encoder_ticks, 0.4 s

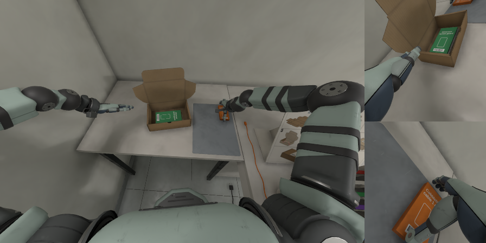R joints 117 37 31 94 29 14 -29, 588 -291 757, 0 0 -100, 99 -13 0, 81, tips 13 -31 89, 18 110 90, 3 111 91, -10 111 88. L joints 144 53 24 105 25 -29 -58, 481 253 878, -25 -21 -94, -84 53 11, 24, tips 47 -87 62, 22 -120 81, 3 -128 86, -15 -121 82. Torso joints 615. Base. Head -5 54. Camera 127 -6 1338, 58 -5 -81, -8 -100 0
3377,2473,2401,3118,2374,2210,1715,81,13,-31,89,18,110,90,3,111,91,-10,111,88,3681,2649,2318,3244,2334,1719,1393,24,47,-87,62,22,-120,81,3,-128,86,-15,-121,82,615,0,0,2048,1996,2666

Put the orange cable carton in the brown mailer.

3374,2473,2400,3118,2372,2212,1714,81,12,-27,93,18,105,94,3,106,95,-10,105,92,3681,2649,2318,3244,2335,1719,1393,24,47,-87,62,22,-121,81,3,-128,86,-15,-121,82,615,0,0,2048,1996,2666
